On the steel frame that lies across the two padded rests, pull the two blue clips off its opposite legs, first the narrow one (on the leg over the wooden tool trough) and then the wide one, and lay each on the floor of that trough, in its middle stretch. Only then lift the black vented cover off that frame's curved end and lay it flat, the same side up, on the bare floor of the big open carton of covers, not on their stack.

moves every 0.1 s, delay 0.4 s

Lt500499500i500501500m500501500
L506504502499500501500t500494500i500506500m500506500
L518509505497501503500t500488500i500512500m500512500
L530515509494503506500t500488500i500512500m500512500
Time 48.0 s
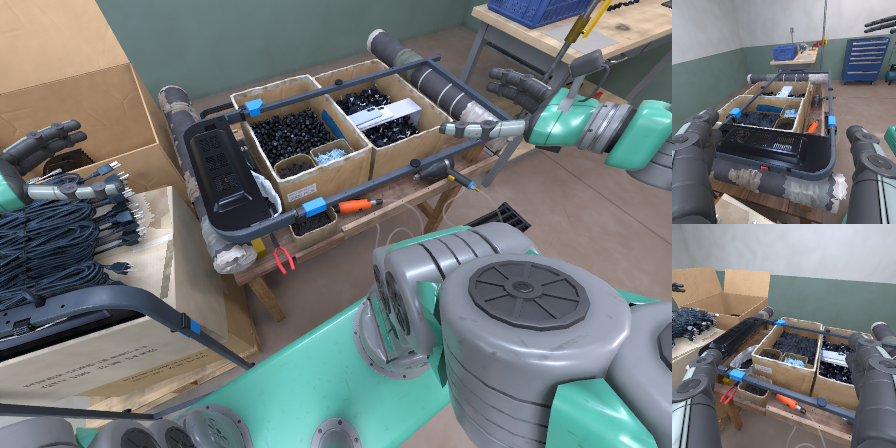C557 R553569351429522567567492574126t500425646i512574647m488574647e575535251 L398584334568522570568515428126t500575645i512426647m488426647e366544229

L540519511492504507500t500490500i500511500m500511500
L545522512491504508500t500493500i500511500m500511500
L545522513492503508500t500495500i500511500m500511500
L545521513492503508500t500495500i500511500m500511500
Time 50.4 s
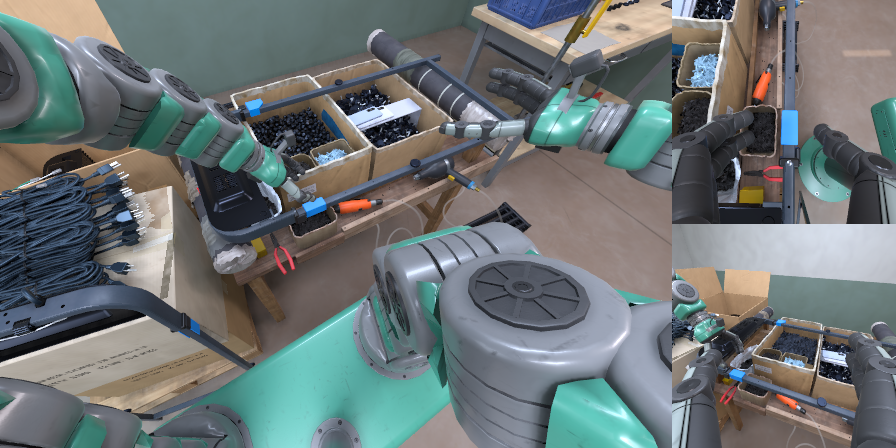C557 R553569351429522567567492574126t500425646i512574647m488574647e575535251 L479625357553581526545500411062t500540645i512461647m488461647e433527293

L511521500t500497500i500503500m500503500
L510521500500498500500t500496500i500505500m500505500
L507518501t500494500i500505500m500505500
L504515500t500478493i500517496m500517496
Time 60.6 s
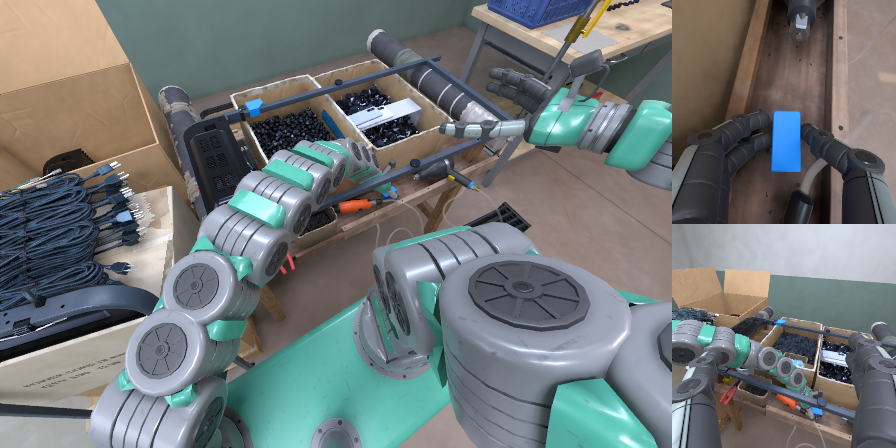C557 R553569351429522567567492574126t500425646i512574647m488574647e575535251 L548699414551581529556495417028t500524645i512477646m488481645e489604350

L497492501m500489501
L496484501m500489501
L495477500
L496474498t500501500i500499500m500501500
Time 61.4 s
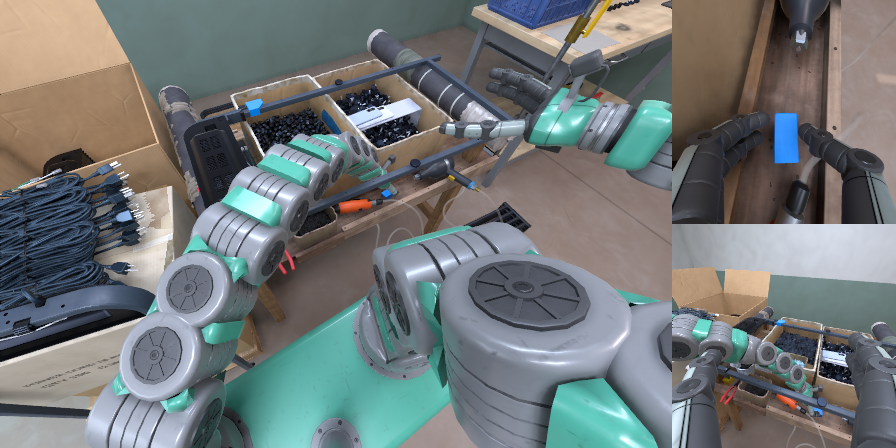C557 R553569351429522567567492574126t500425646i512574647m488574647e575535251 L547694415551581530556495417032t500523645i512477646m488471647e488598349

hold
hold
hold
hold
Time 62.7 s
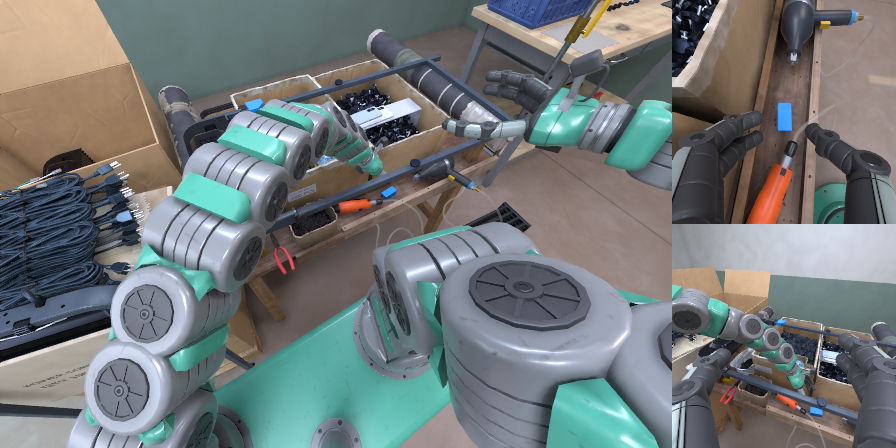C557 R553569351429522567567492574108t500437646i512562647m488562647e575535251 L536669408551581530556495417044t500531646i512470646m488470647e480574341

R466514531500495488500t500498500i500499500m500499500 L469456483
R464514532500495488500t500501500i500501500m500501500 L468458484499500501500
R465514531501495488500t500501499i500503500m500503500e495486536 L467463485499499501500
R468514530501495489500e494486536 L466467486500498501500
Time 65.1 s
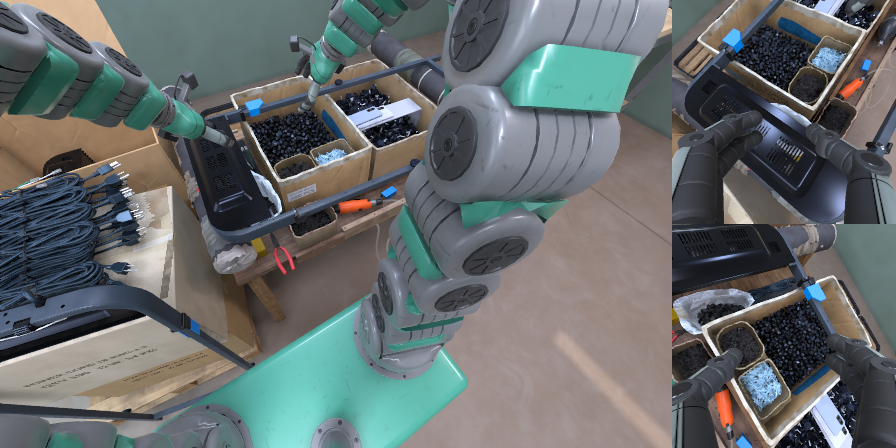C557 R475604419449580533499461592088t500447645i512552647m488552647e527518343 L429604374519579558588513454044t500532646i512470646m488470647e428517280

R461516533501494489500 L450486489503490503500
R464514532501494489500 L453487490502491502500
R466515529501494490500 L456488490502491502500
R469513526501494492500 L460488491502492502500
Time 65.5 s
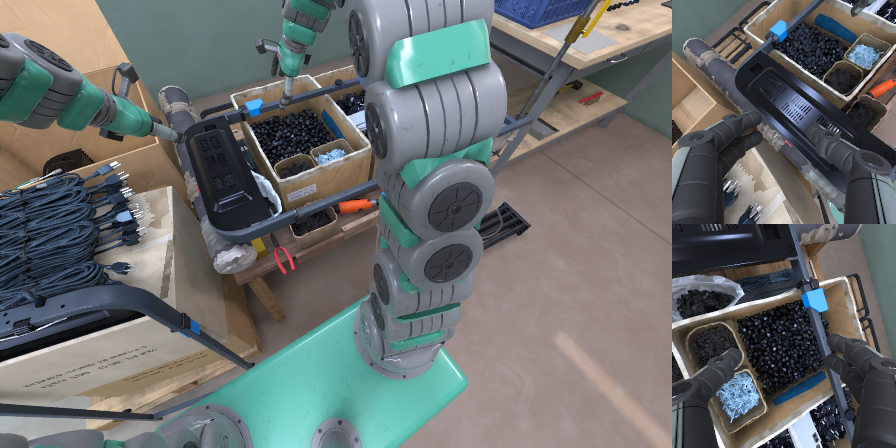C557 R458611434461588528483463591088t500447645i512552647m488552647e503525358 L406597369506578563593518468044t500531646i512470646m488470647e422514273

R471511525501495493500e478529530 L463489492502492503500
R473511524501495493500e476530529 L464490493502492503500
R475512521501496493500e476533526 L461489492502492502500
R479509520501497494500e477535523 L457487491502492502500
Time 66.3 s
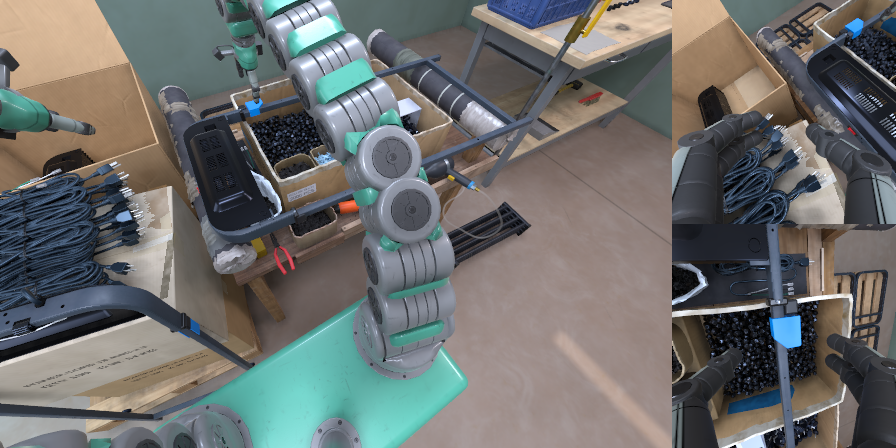C557 R431623457484596524458471586088t500447645i512552647m488552647e476552386 L368587361485573567597525494044t500532646i512470646m488470647e412512266

L454486490503491503500
L463489492502492502500
L476494495501495502500
L490498498
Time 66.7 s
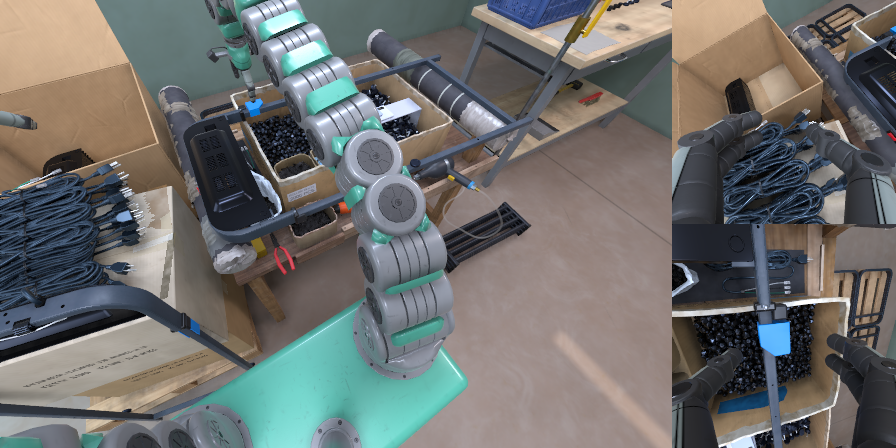C557 R427625460487596524455472585088t500447645i512552647m488552647e471559390 L347581356474570566596529508044t500531646i512470646m488470647e406511265

hold
L501500500500499500500
hold
Rt500502500
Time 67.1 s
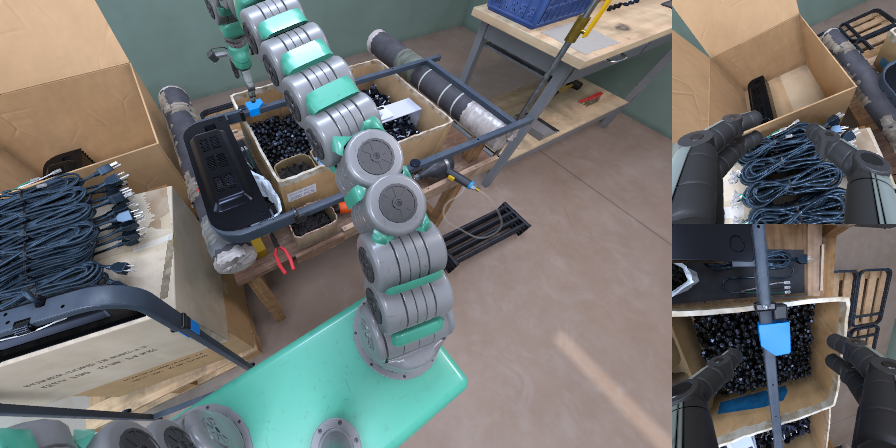C557 R427625460487596524455472585088t500447645i512552647m488552647e471559390 L331576352465567565593531519044t500531646i512470646m488470647e400512266

R500504500t500506500i500494500m500494500
R500511501i500490500m500490500
R500519502
R500526503i500495500m500495500
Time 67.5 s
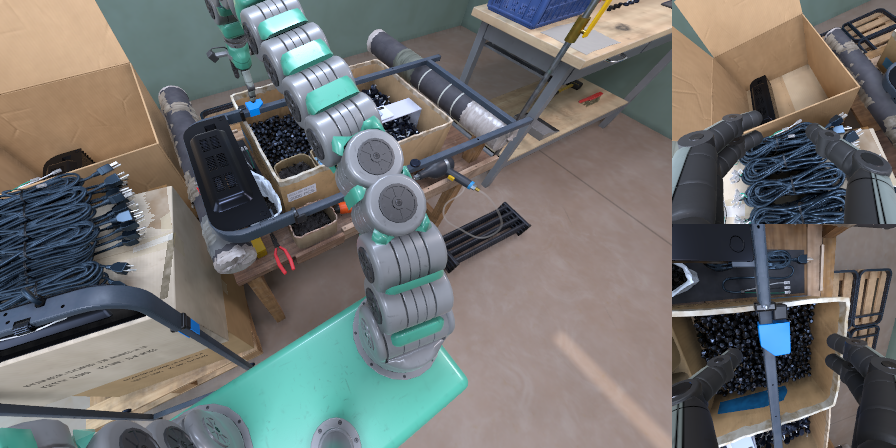C557 R427625460487596524455472585088t500447645i512552647m488552647e471559390 L330576352464567565593531520044t500531646i512470646m488470647e400512266

R500527503i500497500m500497500
R500525502500501500500t500501500
R500520501t500503500i500499500m500499500
R500516500t500504500
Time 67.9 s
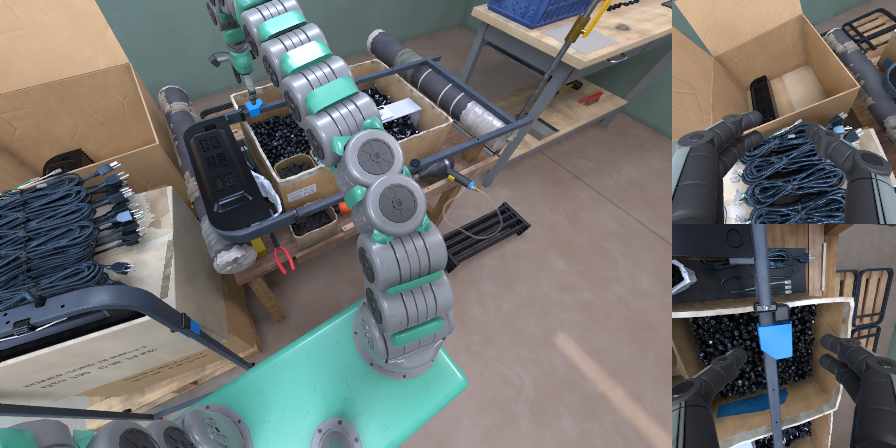C557 R427628461487596524455472585076t500452645i512545647m488545647e471560391 L330576352464567565593531520044t500531646i512470646m488470647e400512266

R500512500t500507500i500494500m500494500
R500510500t500502500i500499500m500499500
R500506500i500501500m500501500
Rt500499500
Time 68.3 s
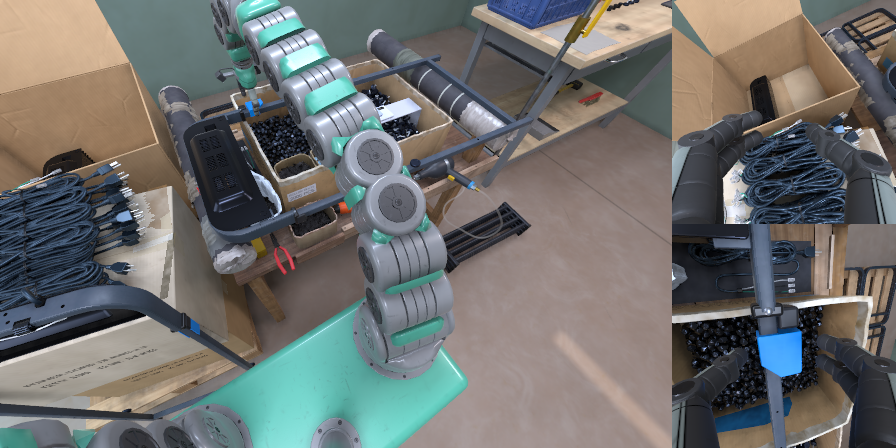C557 R427640462487596524456472585071t500454645i512542647m488542647e470564392 L330576352464567565593531520044t500531646i512470646m488470647e400512266

hold
hold
Rt500503500i500497500m500497500
Rt500509500i500491500m500491500
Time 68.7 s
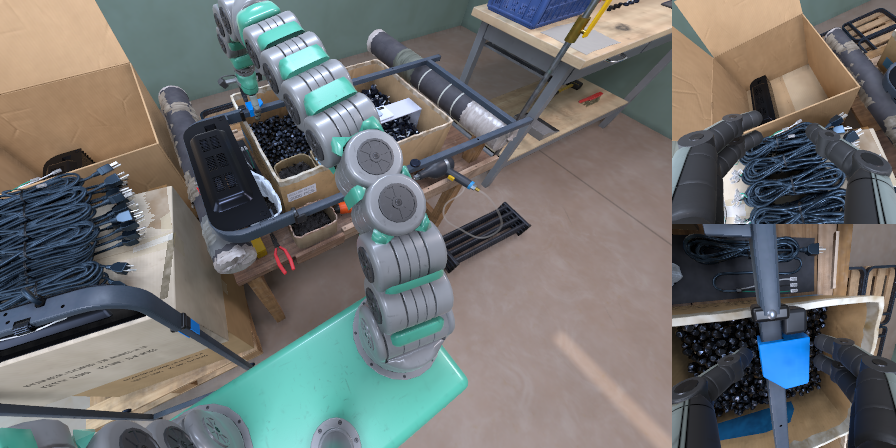C557 R427644462487596525456472585065t500458645i512540647m488540647e470566392 L330576352464567565593531520044t500531646i512470646m488470647e400512266

Rt500512500i500488500m500488500
Rt500512500i500488500m500488500
Rt500506499i500495499m500495499
Rt500520494i500485496m500485496
Rt500535485i500473491m500473491
Rt500542479i500466487m500466487
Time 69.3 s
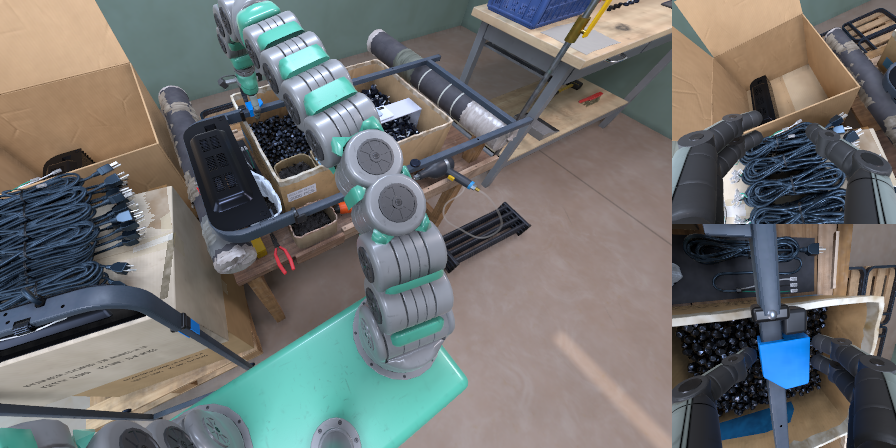C557 R427644462487596525456472585053t500465645i512535647m488535647e470566392 L330576352464567565593531520044t500531646i512470646m488470647e400512266

R500500500
Rt500541480i500464487m500464487
hold
hold
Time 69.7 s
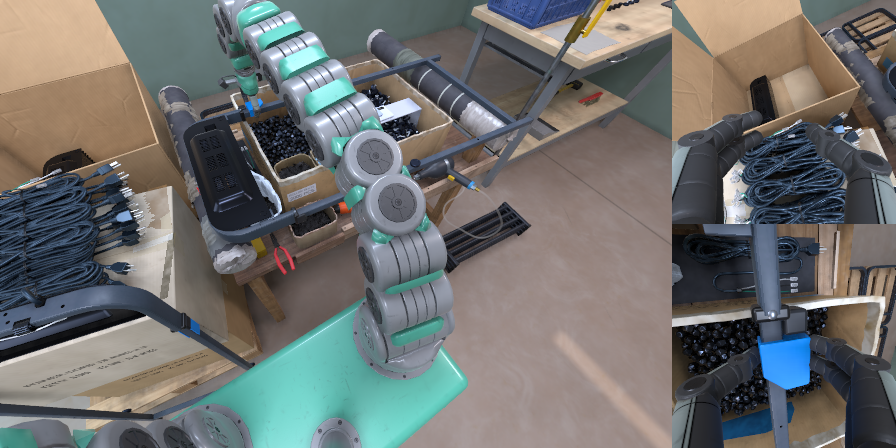C557 R427645462487596524456473585045t500470645i512531646m488531646e470566392 L330576352464567565593531520044t500531646i512470646m488470647e400512266

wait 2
R500499500
R500497500
R500494500
R500491500
R500489500
R500486500
R500482500
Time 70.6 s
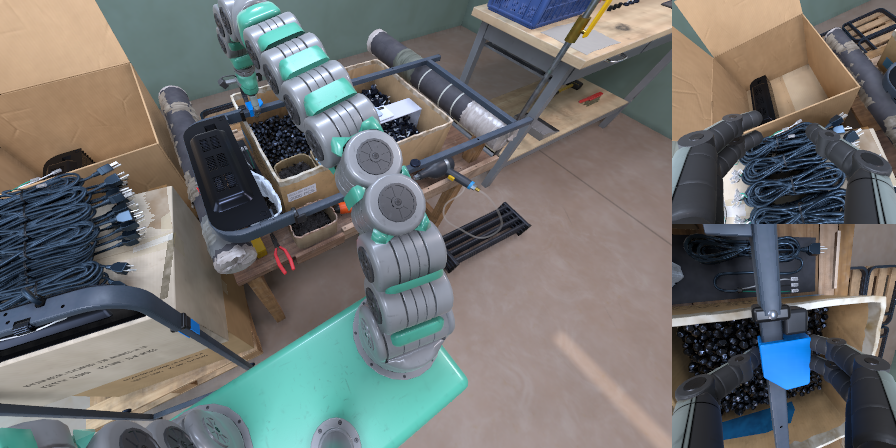C557 R427644462487596524456473585044t500470644i512531646m488531646e470566392 L330576352464567565593531520044t500531646i512470646m488470647e400512266

R500482500
R500485500
R500491500
hold
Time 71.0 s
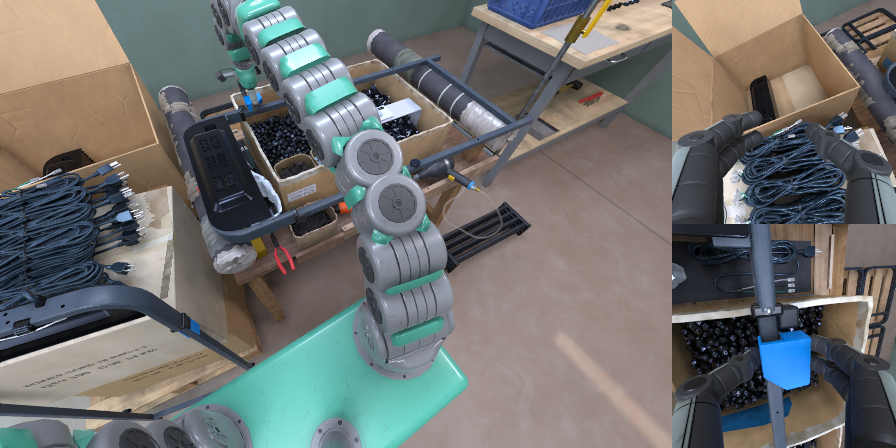C557 R427639462487596525456472585044t500470644i512531646m488531646e470564392 L330576352464567565593531520044t500531646i512470646m488470647e400512266

hold
R503501500
R514500497499498500500
R527499494499496500500
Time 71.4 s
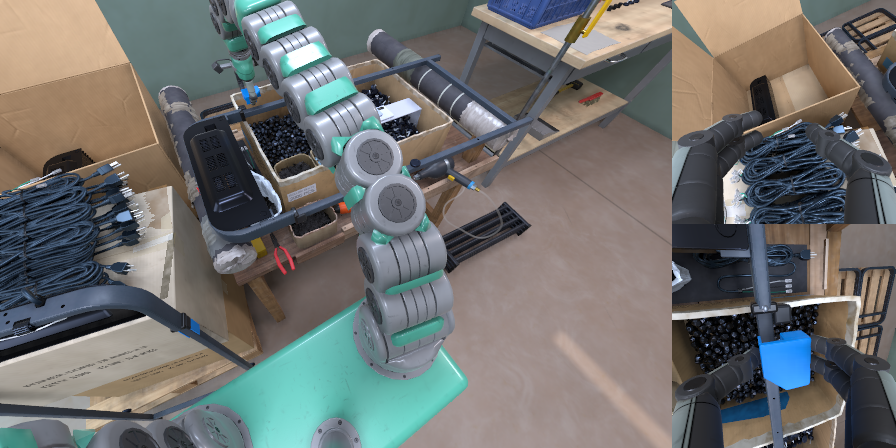C557 R427633462487596525456472585044t500470644i512531646m488531646e471562391 L330576352464567565593531520044t500531646i512470646m488470647e400512266

R540498491499495500500
R549498487498494499500
R553499487498493499500
R552498487498493499500
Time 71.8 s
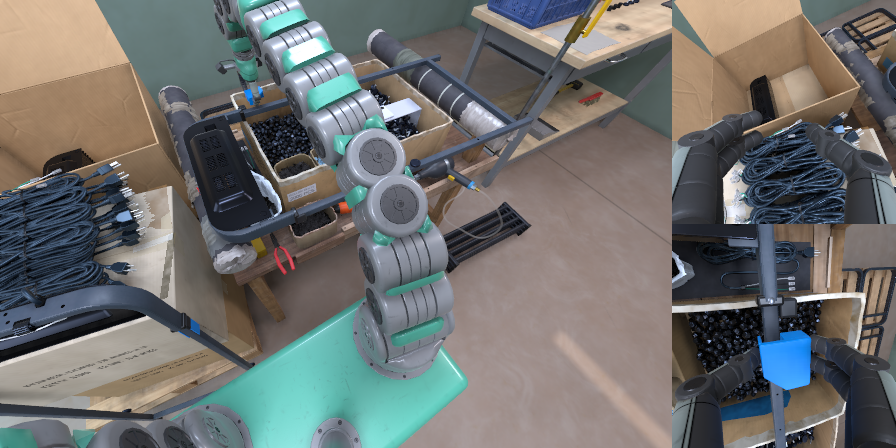C557 R431633461486596524454473584044t500470644i512531646m488531646e472560391 L330576352464567565593531520044t500531646i512470646m488470647e400512266

R552498487497494499500
R552497487497493499500
R553499487497493499500
R553497488498493499500
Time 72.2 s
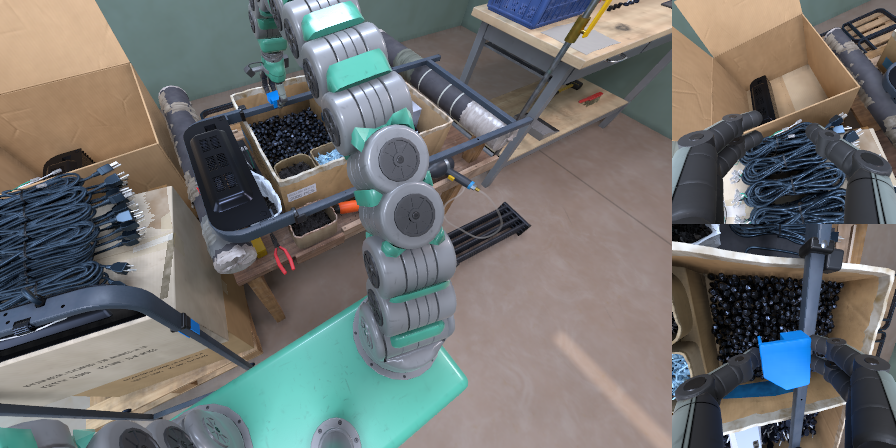C557 R452633456485597521446474580044t500470644i512531646m488531646e485548386 L330576352464567565593531520044t500531646i512470646m488470647e400512266

R553499488498494499500
R552499488498494499500
R552498487498493499500
R553498487498493499500
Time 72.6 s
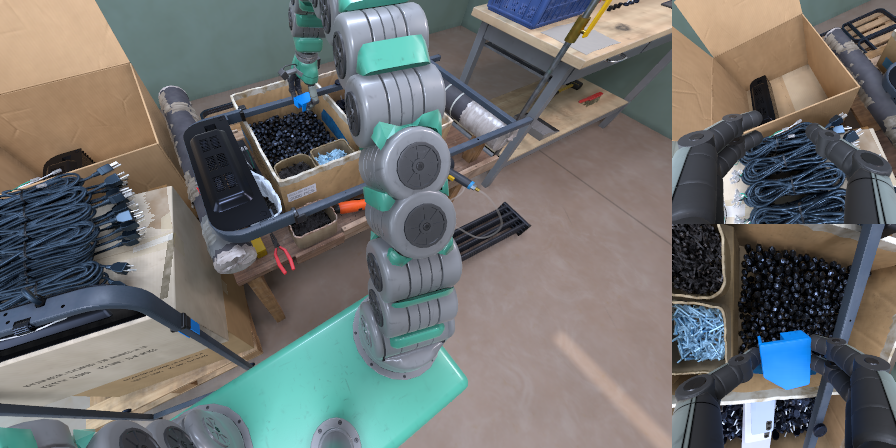C557 R472632450483597517439477576044t500470644i512531646m488531646e501541383 L330576352464567565593531520044t500531646i512470646m488470647e400512266

R552499488497494499500
R552499488497494499500
R552499488498493499500
R552499487498493499500
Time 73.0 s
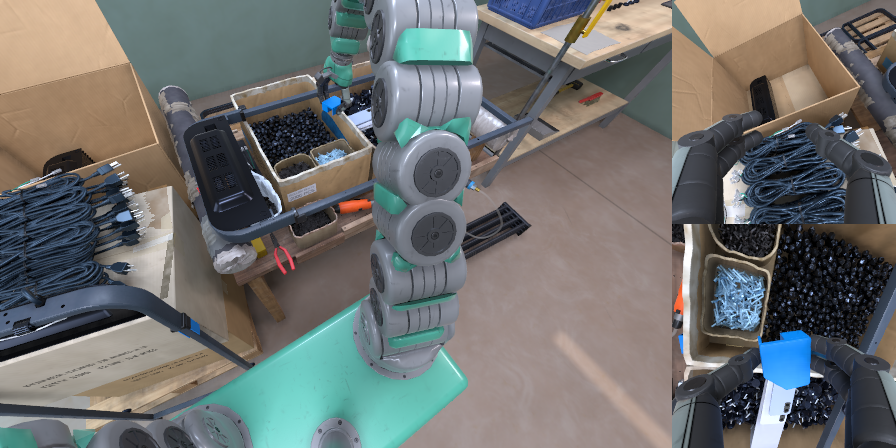C557 R498631444482598512431479569044t500470644i512531646m488531646e519536379 L330576352464567565593531520044t500531646i512470646m488470647e400512266

R552498486497493499500
R552498487497493499500
R553498488498494499500
R552498488498494499500
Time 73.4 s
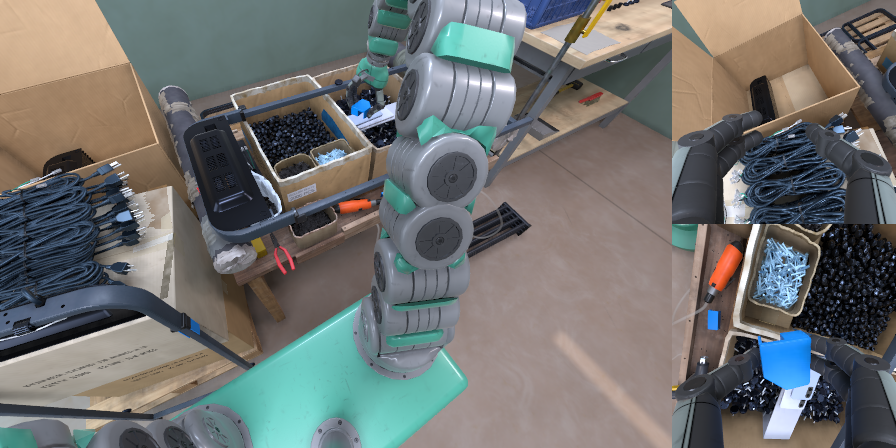C557 R518631439482598508425481563044t500470644i512531646m488531646e536534377 L330576352464567565593531520044t500531646i512470646m488470647e400512266

R553499487498493499500
R552501488498493499500
R549509487498493499500
R543520487498494499500
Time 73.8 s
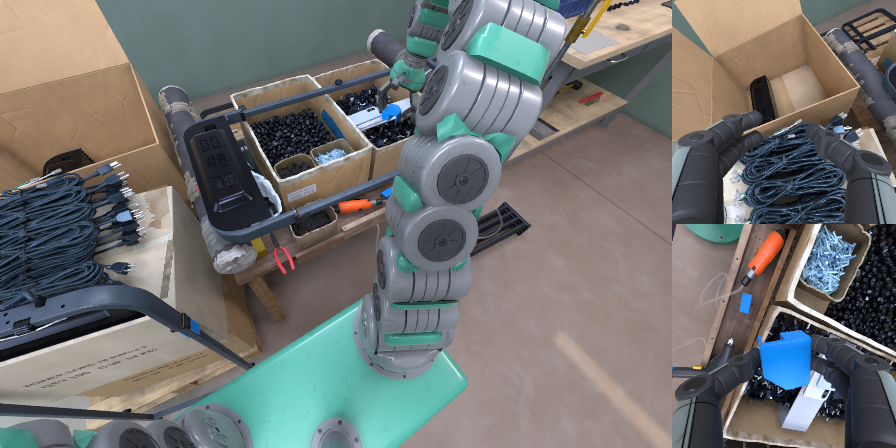C557 R541630433482598503419483556044t500470644i512531646m488531646e552534374 L330576352464567565593531520044t500531646i512470646m488470647e400512266

R527535489498496499500
R510547492499497499500
R498553495
R493552497
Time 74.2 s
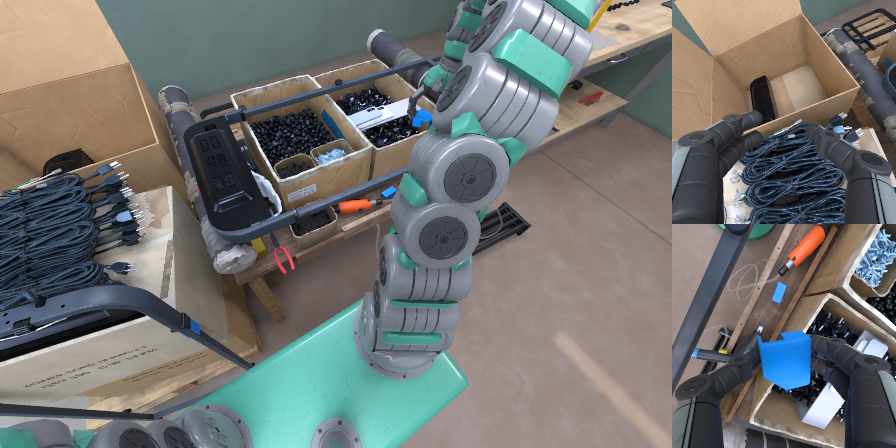C557 R563631428482598499413485547044t500470644i512531646m488531646e566537371 L330576352464567565593531520044t500531646i512470646m488470647e400512266

R489552497
R488551497
R489551497
R491549497
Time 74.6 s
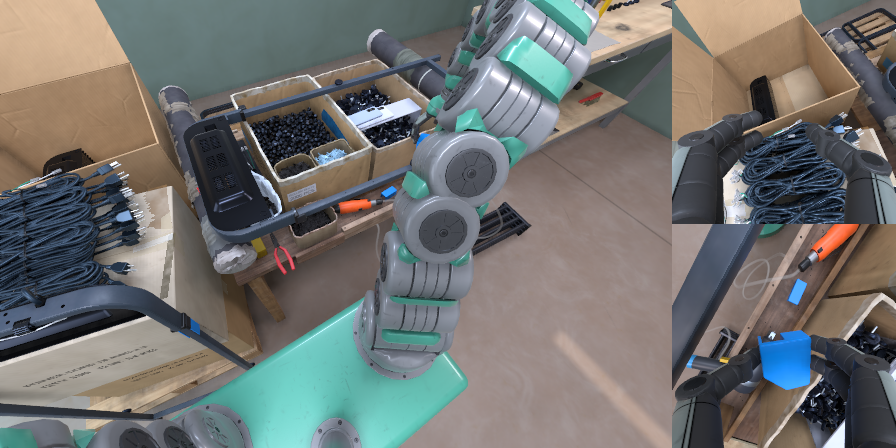C557 R570650424483598496411486543044t500470644i512531646m488531646e572547374 L330576352464567565593531520044t500531646i512470646m488470647e400512266

R494542498
R496535499
R498532497
R499529498
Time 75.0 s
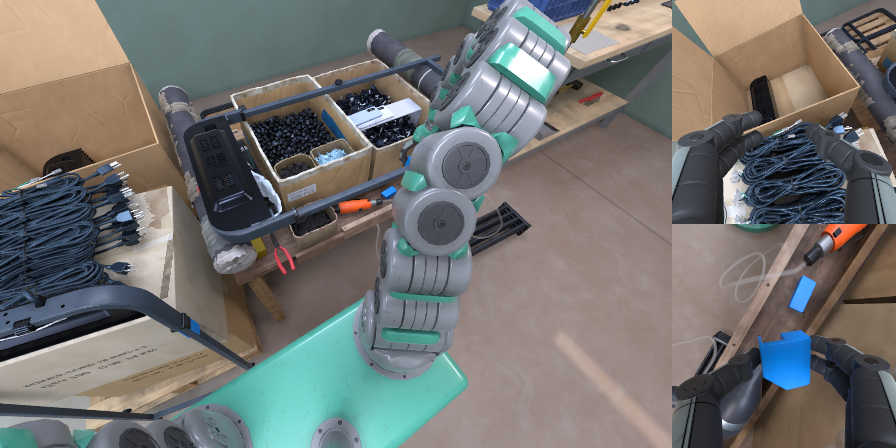C557 R565676422483598496411487543044t500470644i512531646m488531646e572559380 L330576352464567565593531520044t500531646i512470646m488470647e400512266

R499522498
R499515499
R500510499
R500507500
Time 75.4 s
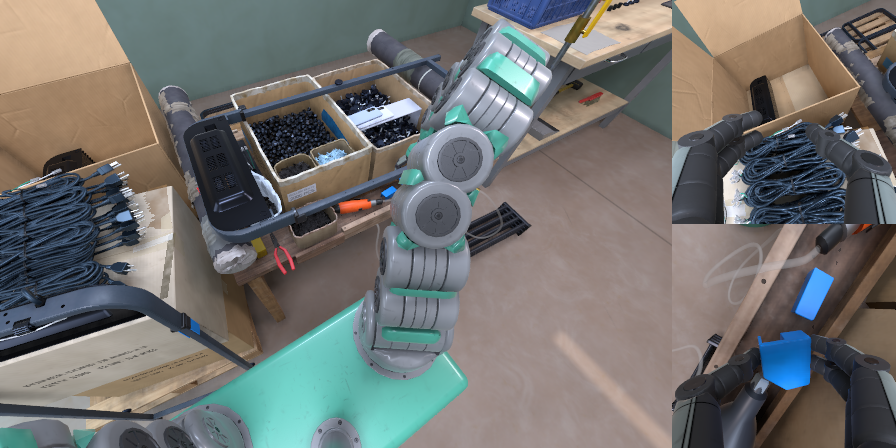C557 R564690422483599496411486543044t500470644i512531646m488531646e573571385 L330576352464567565593531520044t500531646i512470646m488470647e400512266

hold
R500501500
hold
hold
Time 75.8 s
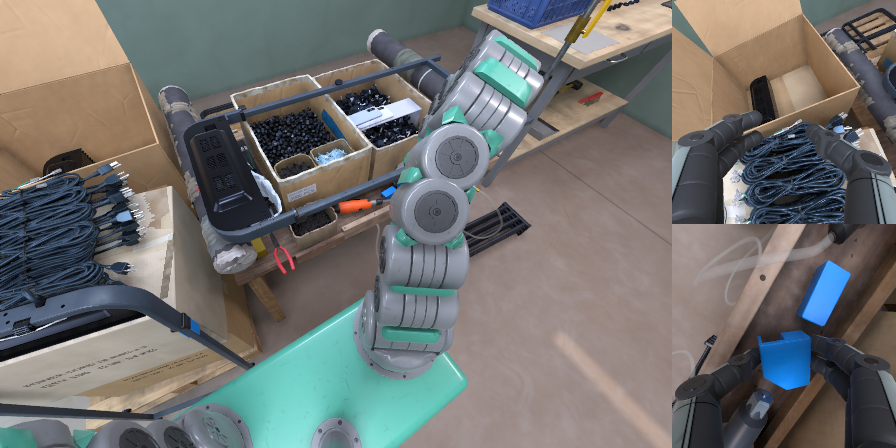C557 R563697421483599497411486543044t500470644i512531646m488531646e573576387 L330576352464567565593531520044t500531646i512470646m488470647e400512266

Rt500522493i500481495m500481495
Rt500499500i500499500m500499500
Ri500501500m500501500
Rt500499500i500502500m500502500
Ri500502500m500502500
Rt500499500i500502500m500502500
Rt500498500i500503500m500503500
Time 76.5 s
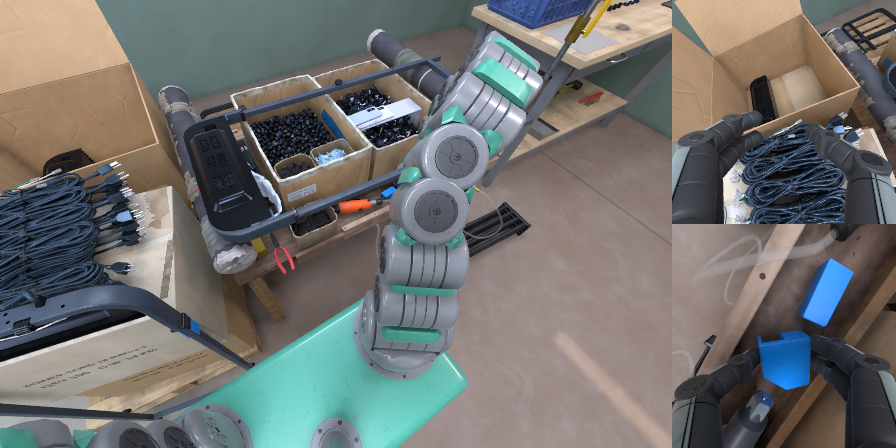C557 R563698421483599497411486543046t500469645i512531646m488531646e573577388 L330576352464567565593531520044t500531646i512470646m488470647e400512266

Rt500497500
Rt500498500
hold
Rt500499501
hold
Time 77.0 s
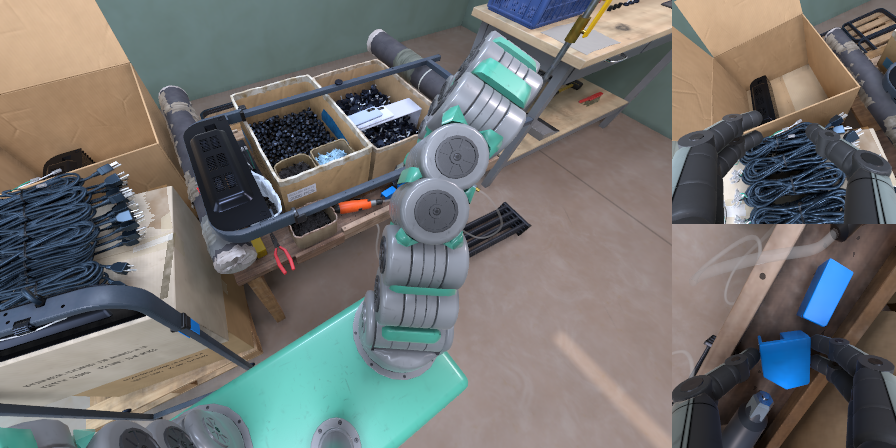C557 R563698421483599497411486543051t500466645i512534647m488534647e573577388 L330576352464567565593531520044t500531646i512470646m488470647e400512266

R500498500
R500495500t500499500
R501488501
R501480501
R501474501
R500472502
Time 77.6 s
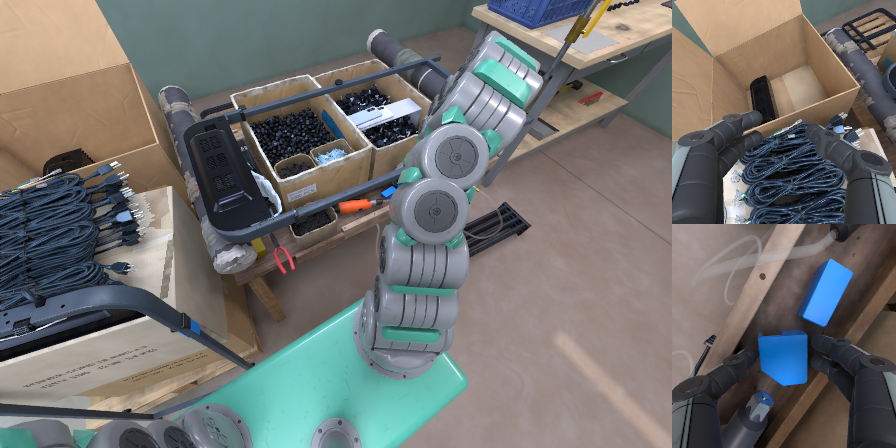C557 R563698421483599497411486543055t500463646i512536647m488536647e573577387 L330576352464567565593531520044t500531646i512470646m488470647e400512266

R500475502
R500480501
R501487501
R500494500
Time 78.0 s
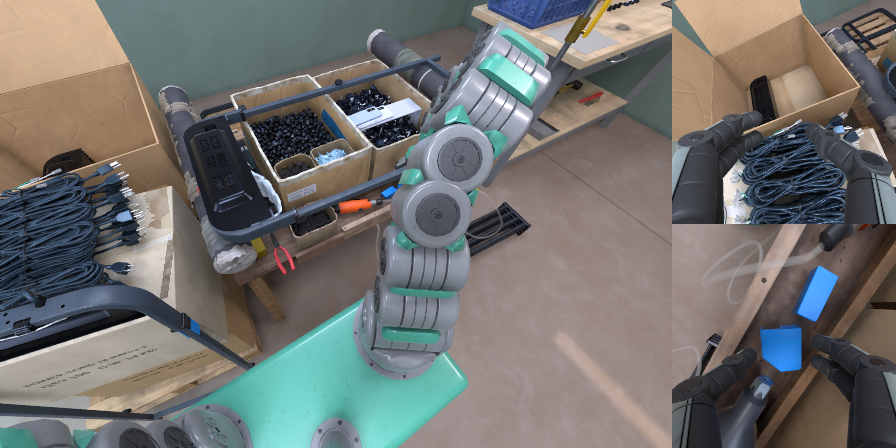C557 R564690422484599497411486543056t500463645i512536647m488536647e573571385 L330576352464567565593531520044t500531646i512470646m488470647e400512266

hold
R500500500
hold
R502493500t500494500i500506500m500506500
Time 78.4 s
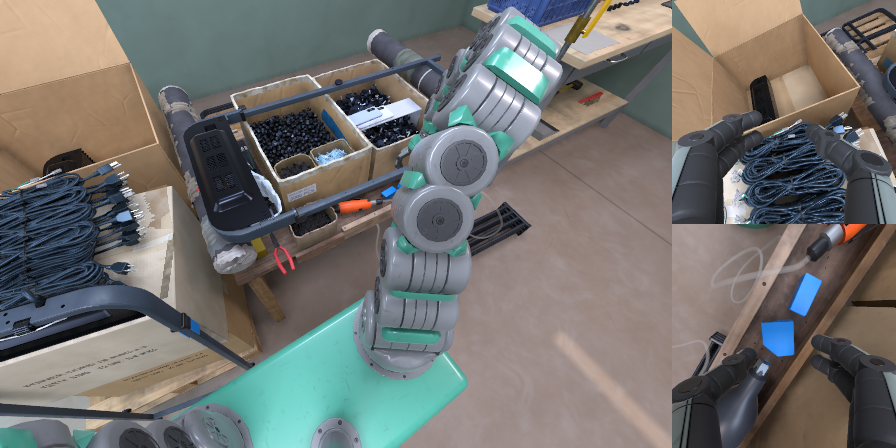C557 R564681422484599497411486543056t500463645i512536647m488536647e572565382 L330576352464567565593531520044t500531646i512470646m488470647e400512266

R504480501t500489500i500511500m500511500e498486497
R506466502t500486500i500515500m500515500e498477493
R508455503i500511500m500511500
R510449504
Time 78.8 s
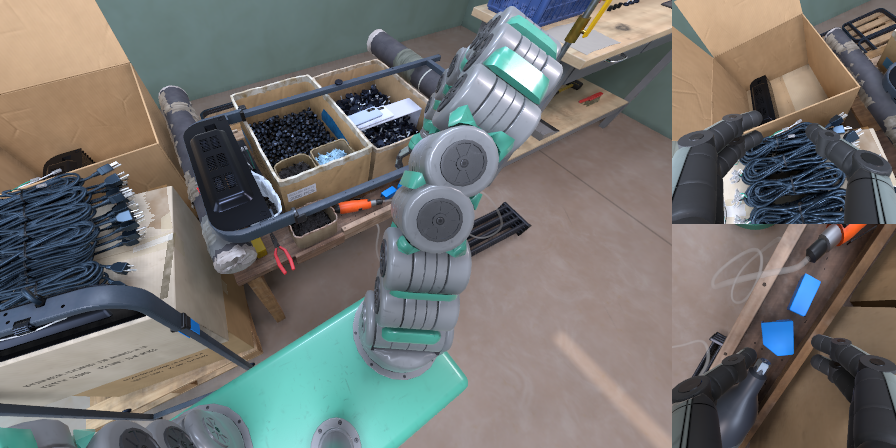C557 R564680422483599497411486543056t500463645i512536647m488536647e572564382 L330576352464567565593531520044t500531646i512470646m488470647e400512266

R510449503
R509448502
R509448503
R505448502499499501500
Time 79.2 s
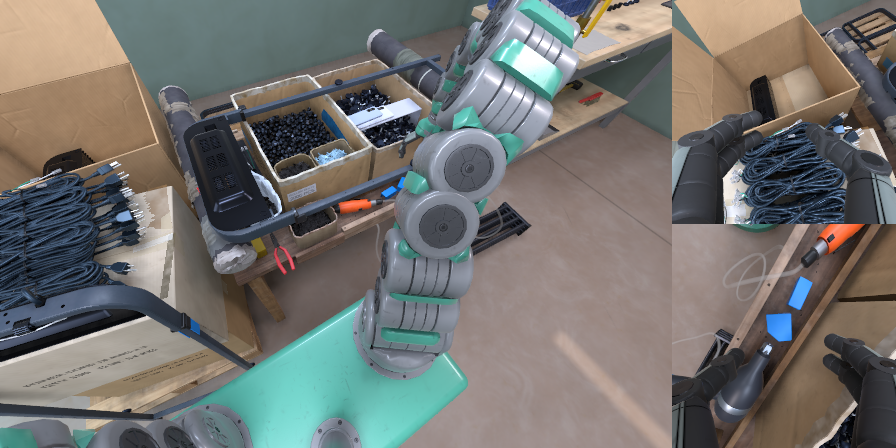C557 R567664423484599497411486543084t500449645i512550647m488550647e572555379 L330576352464567565593531520044t500531646i512470646m488470647e400512266

R497450500499498503500
R484457498500495506500
R467470493500492509500
R455483490500491511500
